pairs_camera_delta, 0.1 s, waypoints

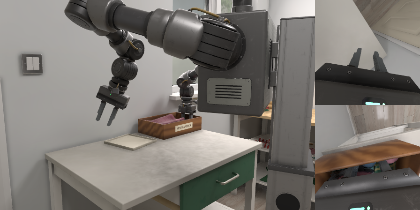R 193 120 1707, 3 99 13, 69 7 -72, 52. L -202 57 1001, -40 90 20, -91 -42 7, 36. Base. Camera 410, 0 -99 -15

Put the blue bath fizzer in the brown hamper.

R: position x=+0 y=-1 z=+0 rotation rx=+0.0 ry=+0.0 rz=+0.1 | L: position x=+0 y=+0 z=-1 rotation rx=+0.4 ry=-0.1 rz=+0.3 | base forward=+0 left=+0 turn_left=+0.0
